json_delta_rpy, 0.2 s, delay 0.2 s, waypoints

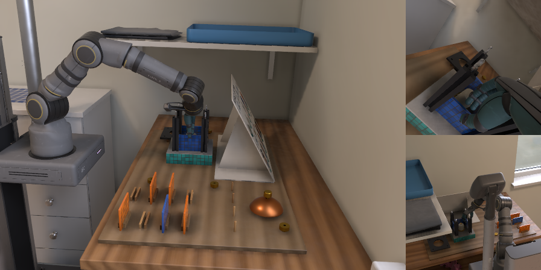R 513 85 918, -1 7 -100, -1 100 7, 16, tips 13 25 105, 20 53 105, 6 54 106. Base. Camera 630 -1106 1344, -6 94 -34, 100 7 3

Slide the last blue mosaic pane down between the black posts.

{"arm": {"position": {"x": -2.6, "y": -50.6, "z": 68.0}, "rotation": {"roll": -0.6, "pitch": 0.3, "yaw": -11.4}, "grip": 0.27, "thumb": {"thumb_x": 0.0, "thumb_y": -3.0, "thumb_z": 0.0}, "index": {"index_x": 0.0, "index_y": 3.0, "index_z": 0.0}, "middle": {"middle_x": 0.0, "middle_y": 2.0, "middle_z": 0.0}}}
